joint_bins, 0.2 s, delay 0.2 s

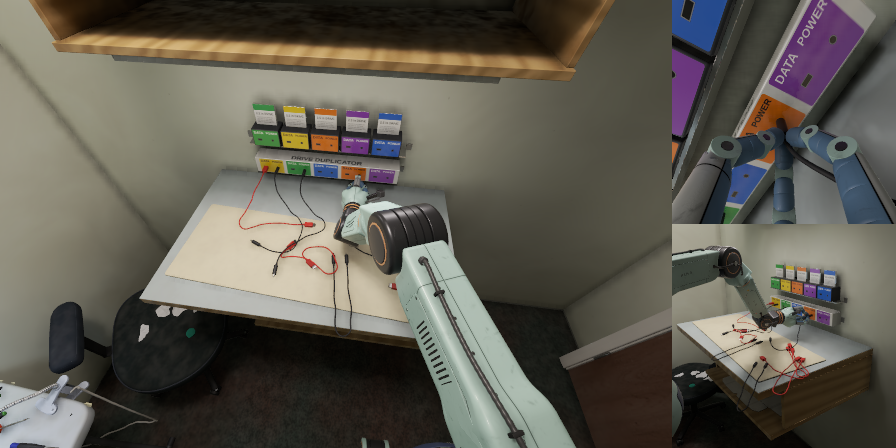R joints -24 72 67 33 -52 159, 785 248 906, 99 -2 -14, -14 0 -99, 2, tips 0 -9 146, 9 6 146, -7 4 145. Torso joints 306. Base. Head 8 50. Camera 46 221 1555, 64 9 -77, 14 -99 0

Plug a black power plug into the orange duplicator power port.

129 130 123 129 131 126 0 128 129 127 127 128 128 129 128 127 128 128 128 128 128 128
